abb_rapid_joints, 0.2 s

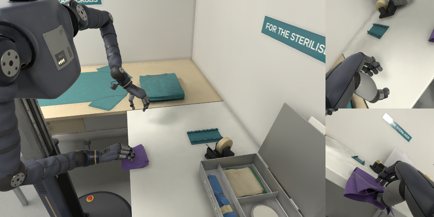R joints -10 14 -70 73 -110 -60 126, 289 25 873, 71 20 -68, 65 19 74, 20, tips 15 32 123, 21 66 125, 4 66 125, -13 66 122, -28 68 109. L joints 20 79 -86 124 -21 -41 97, 294 309 953, 0 0 -100, -99 16 0, 45, tips 15 -17 124, 21 -77 125, 4 -76 125, -12 -77 121, -28 -80 109. Torso joints 937. Base. Camera 496 -663 1611, -6 83 -56, 100 6 -1
T_ROB_R: MoveAbsJ [-10.3,13.8,-69.5,72.8,-110.3,-59.8,125.9], vmax, fine, tool0;
T_ROB_R: g_MoveTo 19.6;
T_ROB_R: Set_thumb [15.3,31.6,123.4];
T_ROB_R: Set_index [21.2,66.0,124.8];
T_ROB_R: Set_middle [4.0,66.4,125.1];
T_ROB_R: Set_ring [-12.6,66.4,121.9];
T_ROB_R: Set_little [-27.7,68.3,108.8];
T_ROB_L: MoveAbsJ [19.8,79.3,-86.5,124.2,-20.7,-40.8,96.8], vmax, fine, tool0;
T_ROB_L: g_MoveTo 44.6;
T_ROB_L: Set_thumb [15.2,-16.9,124.0];
T_ROB_L: Set_index [20.6,-76.7,125.3];
T_ROB_L: Set_middle [4.1,-76.4,124.8];
T_ROB_L: Set_ring [-12.5,-77.3,121.5];
T_ROB_L: Set_little [-27.9,-79.7,109.5];
Set_torso [937.0];
Set_base [0.0,0.0,0.0];

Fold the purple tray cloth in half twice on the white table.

T_ROB_R: MoveAbsJ [-10.2,13.8,-69.6,72.3,-110.3,-59.8,126.1], vmax, fine, tool0;
T_ROB_R: g_MoveTo 33.6;
T_ROB_R: Set_thumb [14.3,17.6,125.4];
T_ROB_R: Set_middle [4.0,66.2,125.2];
T_ROB_R: Set_little [-27.7,68.5,108.9];
T_ROB_L: MoveAbsJ [19.9,79.3,-86.5,124.2,-20.5,-40.8,96.7], vmax, fine, tool0;
T_ROB_L: g_MoveTo 44.5;
T_ROB_L: Set_thumb [15.3,-17.4,124.0];
T_ROB_L: Set_index [20.5,-76.3,125.2];
T_ROB_L: Set_middle [4.1,-75.9,124.8];
T_ROB_L: Set_ring [-12.4,-77.2,121.5];
T_ROB_L: Set_little [-27.9,-79.9,109.5];
Set_base [0.1,0.0,0.0];
